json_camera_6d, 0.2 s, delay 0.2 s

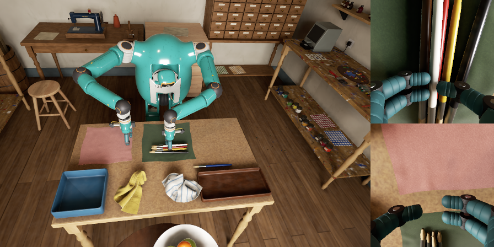R -312 91 1201, -6 72 69, -13 -69 71, 24, tips 0 -21 130, 12 20 131, -12 20 131. L -96 131 1280, -9 72 69, 15 69 -70, 7, tips 0 14 129, 12 -11 131, -12 -11 131. Base. Camera 1000, 7 -72 -69
{"right": {"position": [-0.312, 0.091, 1.201], "rotation": [-0.990, 0.041, -0.136, -0.126, -0.691, 0.712], "gripper": 0.024, "thumb": [0.000, -0.021, 0.130], "index": [0.012, 0.020, 0.131], "middle": [-0.012, 0.020, 0.131]}, "left": {"position": [-0.096, 0.131, 1.280], "rotation": [0.984, -0.045, 0.171, 0.154, 0.694, -0.703], "gripper": 0.007, "thumb": [0.000, 0.014, 0.129], "index": [0.012, -0.011, 0.131], "middle": [-0.012, -0.011, 0.131]}, "base": [0.000, 0.000, 0.000]}

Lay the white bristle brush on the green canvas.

{"right": {"position": [-0.312, 0.091, 1.201], "rotation": [-0.990, 0.041, -0.136, -0.126, -0.691, 0.712], "gripper": 0.024, "thumb": [0.000, -0.021, 0.130], "index": [0.012, 0.019, 0.131], "middle": [-0.012, 0.019, 0.131]}, "left": {"position": [-0.097, 0.132, 1.282], "rotation": [0.984, -0.045, 0.174, 0.156, 0.693, -0.704], "gripper": 0.000, "thumb": [0.000, 0.012, 0.128], "index": [0.012, -0.009, 0.130], "middle": [-0.012, -0.008, 0.130]}, "base": [0.000, 0.000, 0.000]}
